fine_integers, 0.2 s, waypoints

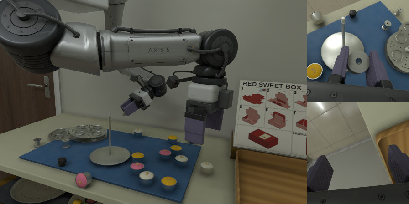R 517 25 266, 0 0 -100, 0 100 0, 94. L 101 222 195, -39 -75 -54, -89 45 0, 31. Base. Camera 676 -398 426, -56 80 -23, 81 58 4
51706,2546,26587,-1,-31414,2,9400,10080,22169,19536,11530,-18794,6304,3057,0,0,0

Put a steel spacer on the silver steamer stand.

51706,2558,26600,-1,-31421,4,9400,10666,19126,22427,12968,-17973,7145,2705,-8,1,1
